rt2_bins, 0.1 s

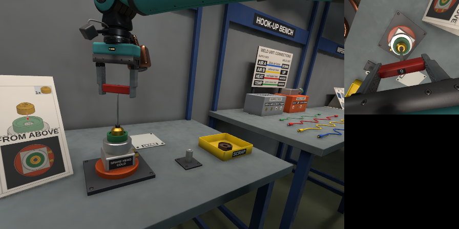R 472 433 243, 0 0 -100, 44 90 0, 79. Camera -12 402 306, 94 -25 -24, -24 -97 7

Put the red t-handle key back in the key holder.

0 128 126 137 128 128 131 97
